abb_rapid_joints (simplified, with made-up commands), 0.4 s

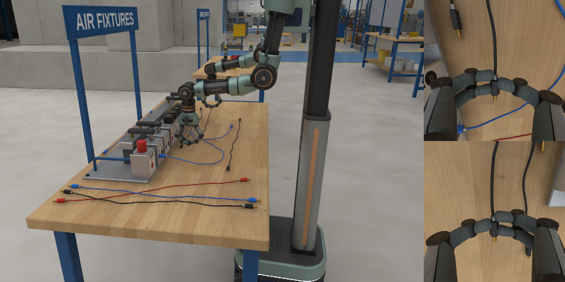R joints 12 16 64 16 -76 -14, 461 -369 37, 0 0 -100, 99 13 0, 4, tips 0 -12 129, 12 8 130, -12 10 130. L joints 2 0 80 0 -82 0, 422 236 43, 0 0 -100, -100 0 0, 4, tips 0 12 129, 12 -8 131, -12 -10 131. Torso joints 932. Base. Camera 26 1522 584, 21 -91 -37, -98 -22 -1
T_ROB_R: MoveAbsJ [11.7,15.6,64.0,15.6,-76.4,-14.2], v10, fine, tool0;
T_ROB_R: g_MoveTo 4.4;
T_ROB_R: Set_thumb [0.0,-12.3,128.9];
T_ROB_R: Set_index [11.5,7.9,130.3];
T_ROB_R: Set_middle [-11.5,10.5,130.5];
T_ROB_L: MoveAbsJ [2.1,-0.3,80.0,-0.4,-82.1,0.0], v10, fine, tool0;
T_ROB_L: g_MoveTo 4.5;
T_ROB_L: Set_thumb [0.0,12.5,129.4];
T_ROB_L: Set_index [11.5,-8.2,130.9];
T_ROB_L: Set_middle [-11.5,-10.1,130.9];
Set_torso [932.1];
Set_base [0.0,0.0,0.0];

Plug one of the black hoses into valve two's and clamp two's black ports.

T_ROB_R: MoveAbsJ [8.8,12.6,73.2,15.9,-81.8,-25.9], v150, fine, tool0;
T_ROB_R: g_MoveTo 0.0;
T_ROB_R: Set_thumb [0.0,11.5,109.4];
T_ROB_R: Set_index [11.5,-12.4,115.7];
T_ROB_R: Set_middle [-11.5,-12.4,115.2];
T_ROB_L: MoveAbsJ [2.5,-1.6,83.6,-5.0,-86.4,-18.9], v60, fine, tool0;
T_ROB_L: g_MoveTo 0.0;
T_ROB_L: Set_thumb [0.0,-12.6,108.2];
T_ROB_L: Set_index [11.5,13.6,115.5];
T_ROB_L: Set_middle [-11.5,12.8,114.8];
Set_base [0.0,-0.1,0.0];
